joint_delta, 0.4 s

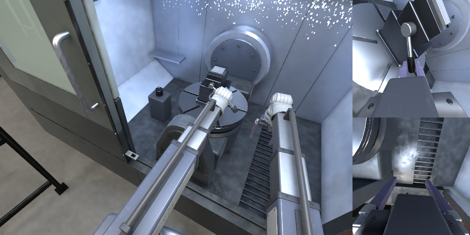R joints -10 121 147 0 -90 10, 708 -53 379, 0 0 -100, 0 -100 0, 80. L joints -1 71 107 -15 -39 78, 813 194 471, 78 15 -61, 61 -41 68, 20. Torso joints 678. Camera 31 40 1080, 61 34 -71, 49 -87 0

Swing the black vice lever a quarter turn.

L513514514511405319496
